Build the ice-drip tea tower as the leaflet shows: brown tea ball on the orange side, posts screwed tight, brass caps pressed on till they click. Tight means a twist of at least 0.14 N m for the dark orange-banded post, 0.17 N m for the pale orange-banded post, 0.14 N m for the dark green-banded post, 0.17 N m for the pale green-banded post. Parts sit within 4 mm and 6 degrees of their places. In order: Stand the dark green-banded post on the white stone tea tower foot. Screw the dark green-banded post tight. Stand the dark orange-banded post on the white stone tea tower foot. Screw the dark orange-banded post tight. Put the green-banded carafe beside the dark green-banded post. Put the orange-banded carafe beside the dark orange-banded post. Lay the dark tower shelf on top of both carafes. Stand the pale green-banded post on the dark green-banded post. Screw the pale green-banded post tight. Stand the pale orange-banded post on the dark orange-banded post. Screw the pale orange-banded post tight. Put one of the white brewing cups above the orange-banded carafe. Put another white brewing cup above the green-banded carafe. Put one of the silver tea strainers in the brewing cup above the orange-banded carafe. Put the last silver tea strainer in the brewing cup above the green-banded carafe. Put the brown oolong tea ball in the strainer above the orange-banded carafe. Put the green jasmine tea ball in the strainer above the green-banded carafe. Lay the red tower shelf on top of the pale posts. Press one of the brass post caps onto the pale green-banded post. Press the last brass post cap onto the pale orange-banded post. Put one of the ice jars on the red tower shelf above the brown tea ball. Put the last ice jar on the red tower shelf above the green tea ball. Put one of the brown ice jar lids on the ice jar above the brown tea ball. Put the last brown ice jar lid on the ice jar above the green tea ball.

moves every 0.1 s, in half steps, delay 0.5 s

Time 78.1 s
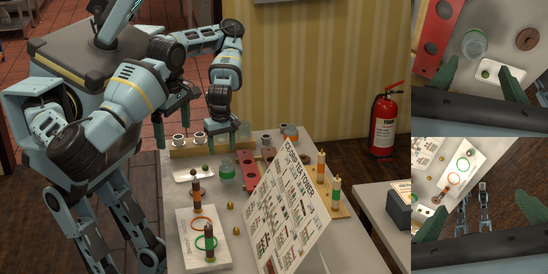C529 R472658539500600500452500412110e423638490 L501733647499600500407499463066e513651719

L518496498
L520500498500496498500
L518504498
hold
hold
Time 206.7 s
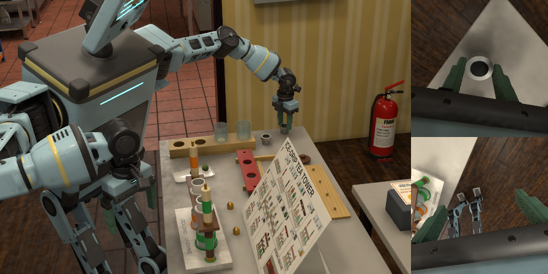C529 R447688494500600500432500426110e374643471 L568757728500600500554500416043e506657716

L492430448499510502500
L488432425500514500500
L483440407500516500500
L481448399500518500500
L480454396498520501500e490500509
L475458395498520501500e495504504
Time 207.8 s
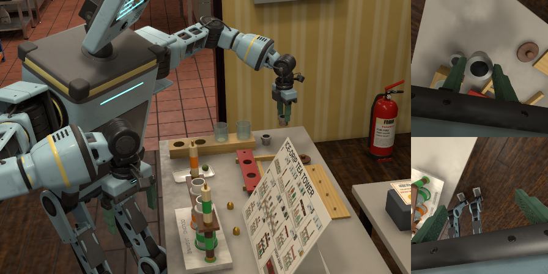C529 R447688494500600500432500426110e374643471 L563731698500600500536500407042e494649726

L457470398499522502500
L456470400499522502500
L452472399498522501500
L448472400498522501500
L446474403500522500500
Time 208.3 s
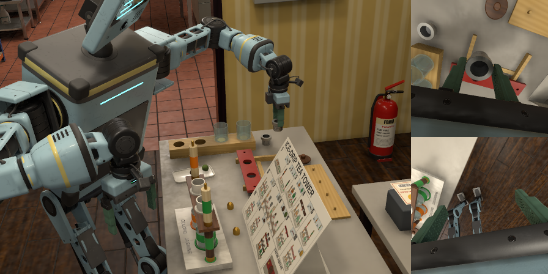C529 R447688494500600500432500426110e374643471 L551720667500600500514500401042e499649723

L445474403500522500500e553500442
L441474404499522502500e552496438
L437476407499522502500e551496430
L433478408500522500500e551498422
L432478409500522500500e550496416
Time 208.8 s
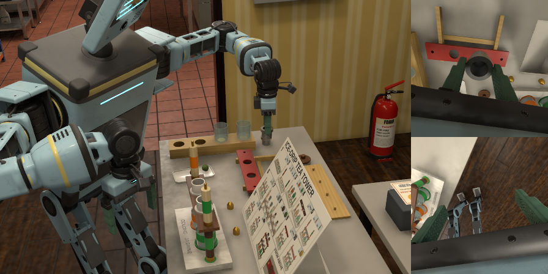C529 R447688494500600500432500426110e374643471 L537712640500600500493500400042e510651713

L430480411498522501500e545494405
L427482414498522501500e539494400
L423480415498522501500e533492392
L423482417501522502500e525492385
L420488418501522502500e517492381
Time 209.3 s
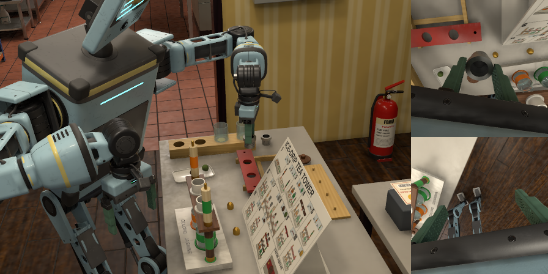C529 R447688494500600500432500426110e374643471 L521705616500600500474500404042e522650697

L418490421498522501500e507492382
L423494430498520501500e499496390
L432496440498518501500e493498405
L451504457498512501500e489502430
L468508474498508501500
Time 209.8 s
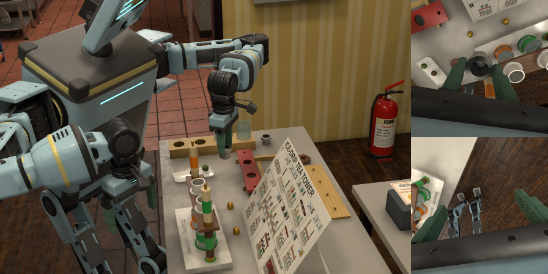C529 R447688494500600500432500426110e374643471 L498700591500600500452500412042e533648661

L485508490
hold
hold
L502518499502500499500
L502538499
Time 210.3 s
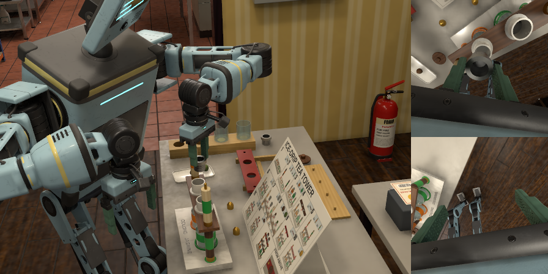C529 R447688494500600500432500426110e374643471 L482700577500600499440499420042e531647638

L500542500
L501540502
L501538502
L501534502
L500528500
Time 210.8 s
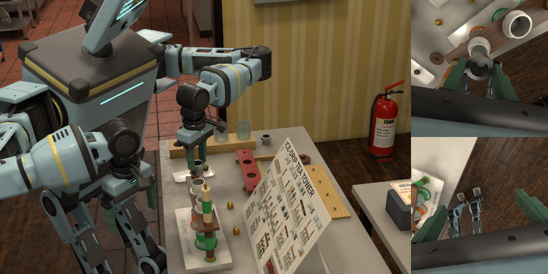C529 R447688494500600500432500426110e374643471 L481704576500600500440500420042e531648637

L500524500
L500516500
hold
L500502500
hold
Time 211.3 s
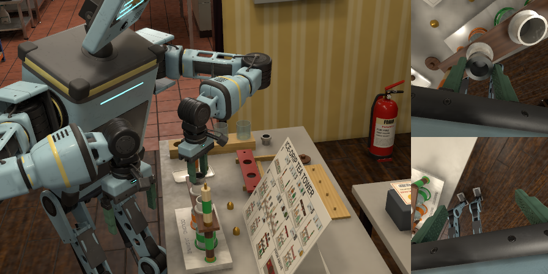C529 R447688494500600500432500426110e374643471 L482715576499600500440499420042e531656637

L500500500
hold
hold
hold
L500500500500500500513
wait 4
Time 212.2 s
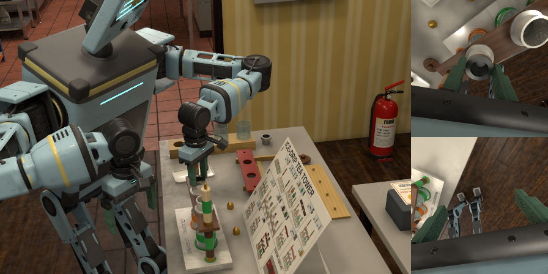C529 R447688494500600500432500426110e374643471 L481716576500600500440499420042e531657637

hold
L500482500502500499500
L502460501
L516440512499496498500
L535432528500492500511
L557446549500488500500
L576470566500484500500
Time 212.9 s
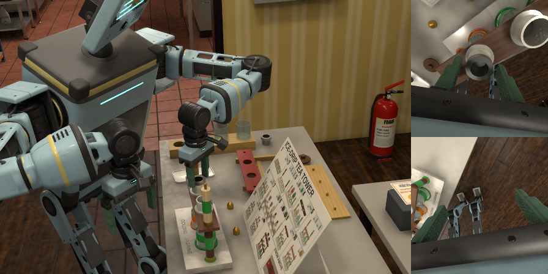C529 R447688494500600500432500426110e374643471 L481716577499600500440500420055e531656637

L583488577500482500500
L580500582502482499500e492496622
L577508583502482499500e482498615
L576514587502482499500e472504618
L570520591502480499500
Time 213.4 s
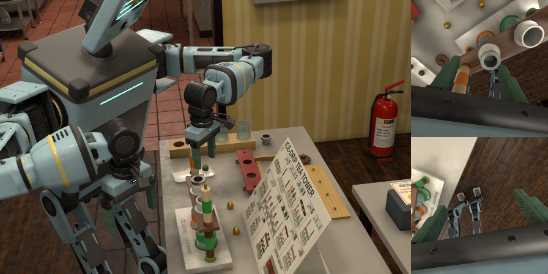C529 R447688494500600500432500426110e374643471 L491701584500600500445500416066e533649654

L566522590500480500500
L563526593500482500500
L559528594501482498500
L555530597501480498500
L552532598500480500500
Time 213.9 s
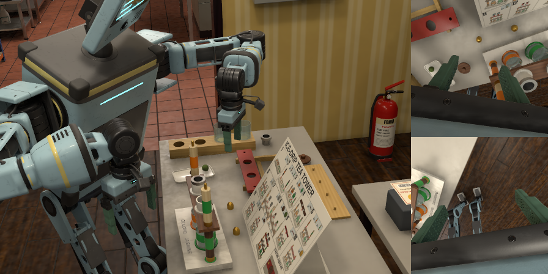C529 R447688494500600500432500426110e374643471 L511702605500600500459500409066e529649681

L546532599500482500500
L542532600502482499500
L538536602502482499500
L534538603499482498500
L530538604499482498500e448496539
